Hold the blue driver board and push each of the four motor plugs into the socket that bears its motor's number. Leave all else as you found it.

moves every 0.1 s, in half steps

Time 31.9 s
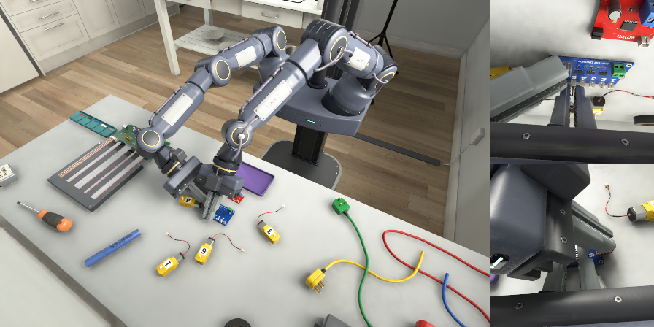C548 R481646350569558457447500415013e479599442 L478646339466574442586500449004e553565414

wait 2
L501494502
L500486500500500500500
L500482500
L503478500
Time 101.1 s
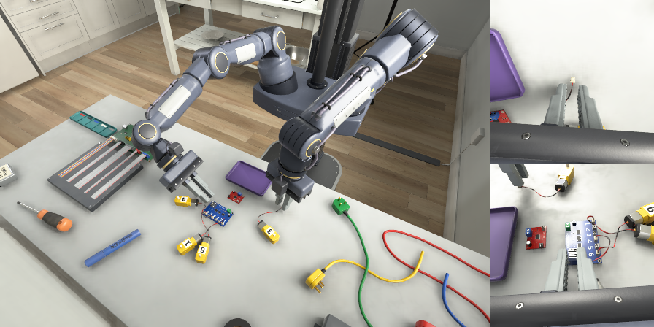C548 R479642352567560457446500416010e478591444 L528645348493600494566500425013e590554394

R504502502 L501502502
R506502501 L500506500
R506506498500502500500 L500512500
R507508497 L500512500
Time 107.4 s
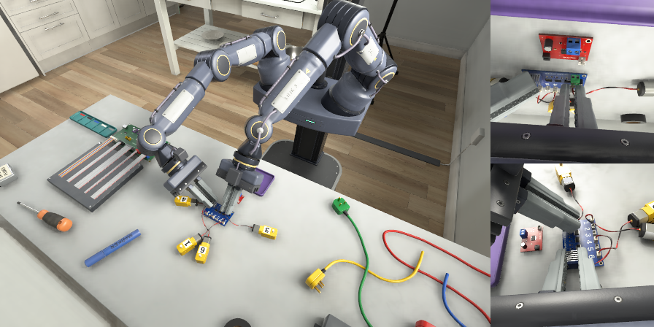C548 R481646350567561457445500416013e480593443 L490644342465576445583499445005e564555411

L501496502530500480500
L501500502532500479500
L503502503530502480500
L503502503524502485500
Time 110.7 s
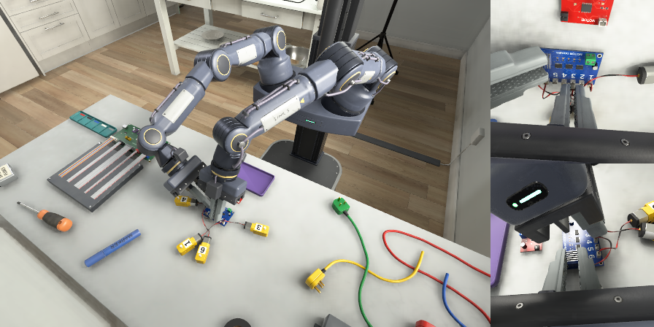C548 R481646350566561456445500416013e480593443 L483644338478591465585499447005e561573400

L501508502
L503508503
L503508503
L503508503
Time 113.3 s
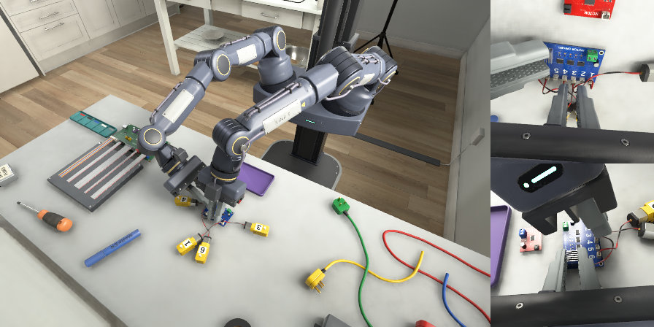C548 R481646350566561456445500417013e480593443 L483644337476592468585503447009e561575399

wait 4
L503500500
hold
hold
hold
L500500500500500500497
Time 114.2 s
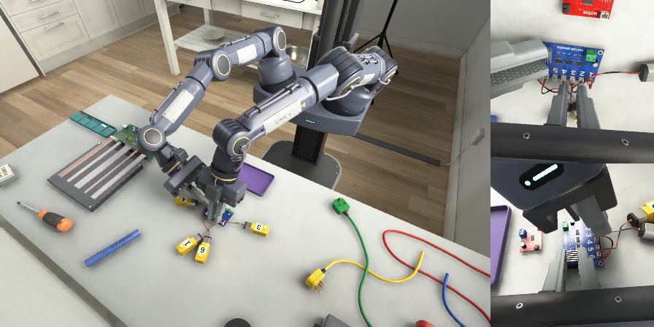C548 R481646350566561456445500417013e480593443 L483644337476592468585503447009e561575398

hold
hold
hold
hold
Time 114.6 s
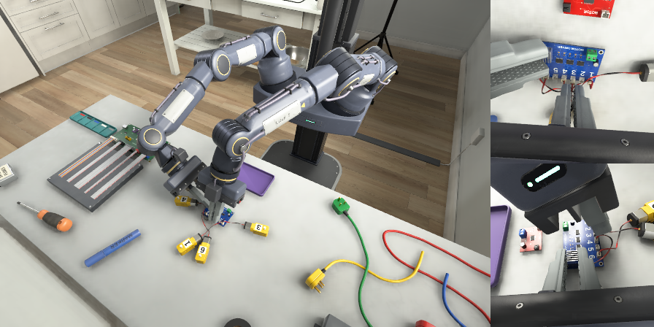C548 R481646350566561456445500417013e480593443 L483644337477592468585503447003e560576399

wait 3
L501502502
L501506502
L503510500
L503514500
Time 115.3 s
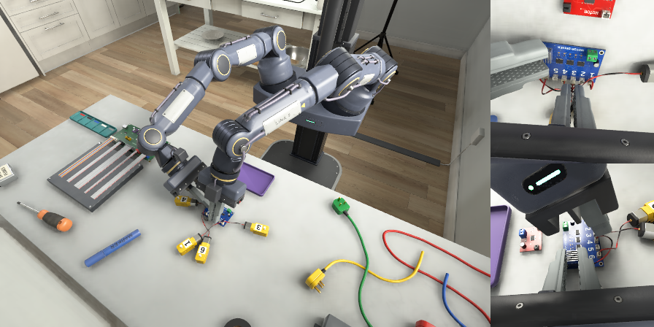C548 R481646350566561456445500417013e480593443 L482644337476592468585504447003e561576398

L504520502
L504524502
L504524502
R504516505504500502500
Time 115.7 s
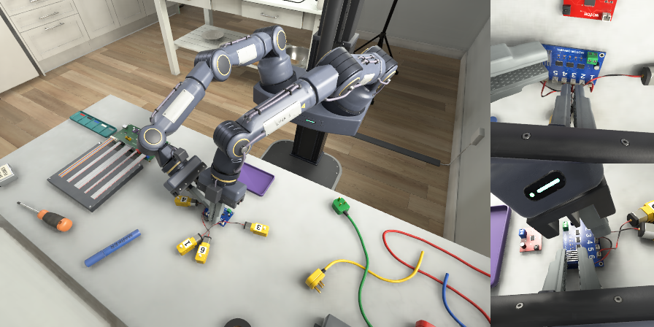C548 R481646350566561456445500417013e480593443 L482645337476591468585504447003e561576398

hold
hold
R503514503504500502510 L503510500502500499508
R501510504501500502508 L503500500500500500500
R501506504 L503498500
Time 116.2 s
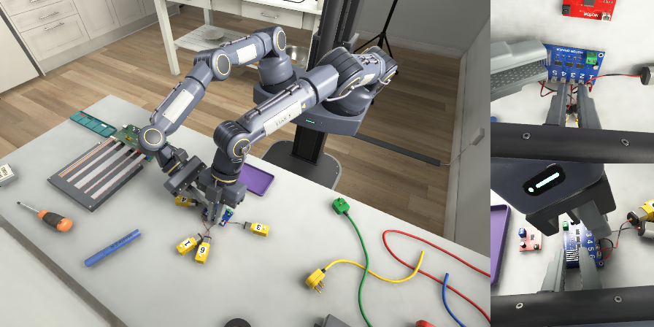C548 R481646350566561456445500417022e479593443 L483645337476592468585504447011e561576398

R503500503 L503492500
R503498503 L505478506
R501494504500500500500 L512462511
R493480511 L529448513
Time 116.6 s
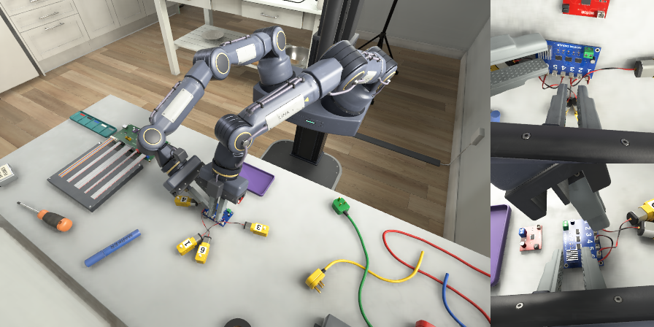C548 R481646350566561456445500417021e479592443 L484640338476592468585504447011e562572399

R485462517 L544440513
R476448527 L551440512
R471442537 L553446511
R469442541 L543458509
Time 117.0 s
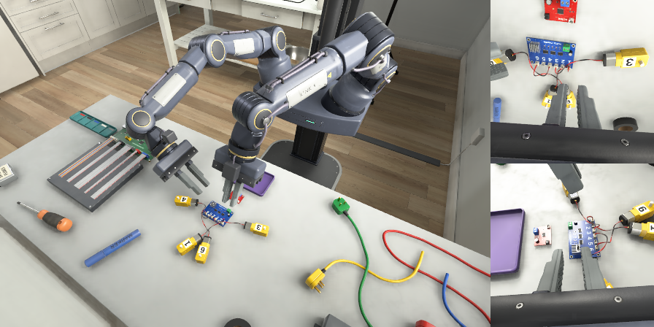C548 R475635356566561456444500417021e476584448 L494628340475591468585504447011e572558400

R472446538 L531470506
R477456532 L515484503
R483468524
R493484513 L501500502
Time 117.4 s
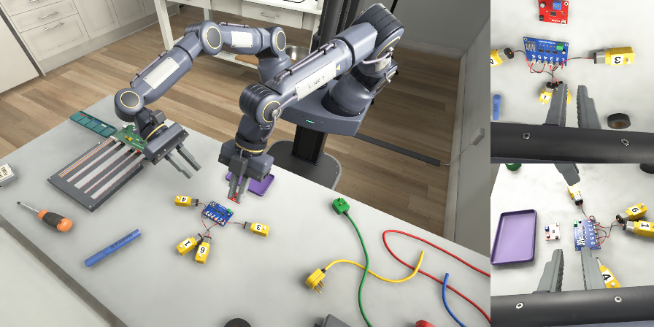C548 R470626362566561456444500417021e474577453 L497625340476591468585504447011e576554401

R499494506
hold
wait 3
R504500502
hold
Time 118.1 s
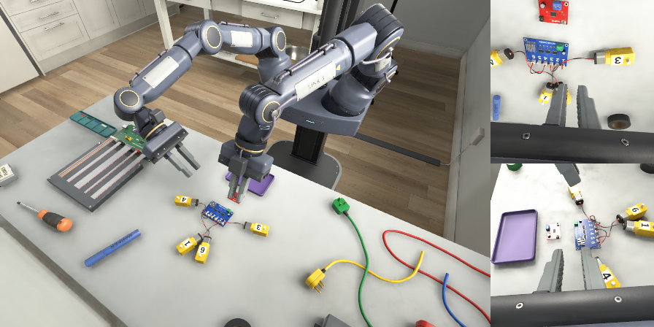C548 R470626362566561456445500417021e474576453 L497625340476592468585504447011e576554401

hold
R503498500
hold
hold
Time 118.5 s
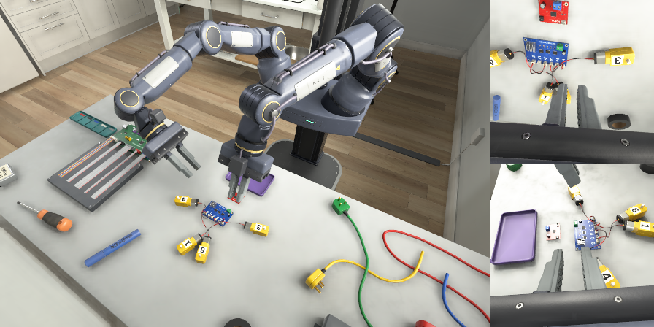C548 R470626362566561456445500417021e474577453 L497625340476592468585504447011e576554401

hold
hold
hold
hold
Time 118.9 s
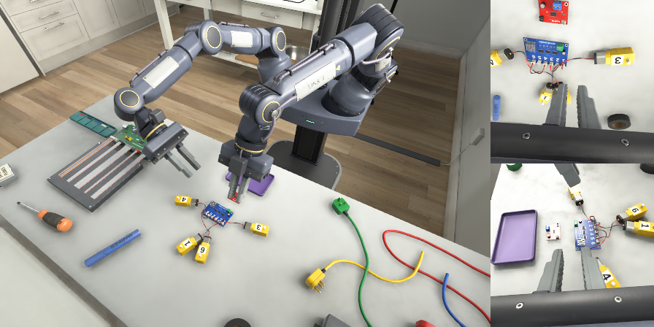C548 R470626362566561456445500417021e474577453 L497625340476592468585504447011e576554401

done
